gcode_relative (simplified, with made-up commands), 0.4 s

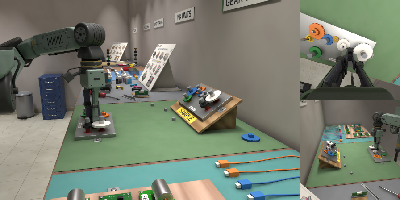R 467 123 876, -1 0 -100, 34 -94 0, 11. Base. Camera 484 -638 1102, 21 95 -23, 98 -21 0

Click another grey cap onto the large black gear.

G91 G1 X0.0 Y0.0 Z0.0 A0.0 B0.0 C0.0 S26.0
